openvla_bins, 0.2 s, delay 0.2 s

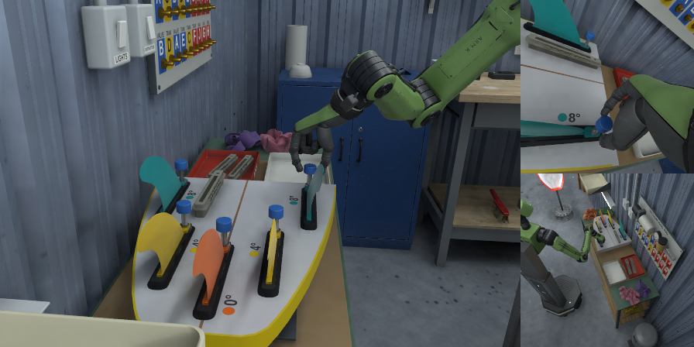R 103 -14 943, -2 93 36, -82 -22 53, 15, tips 8 25 124, 22 67 126, 7 43 70, -10 42 62. Base. Camera 485, 1 -93 -36

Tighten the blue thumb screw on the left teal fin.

128 128 128 128 128 128 1 134 134 127 124 121 126 128 128 128 128 128 128 128 128 128
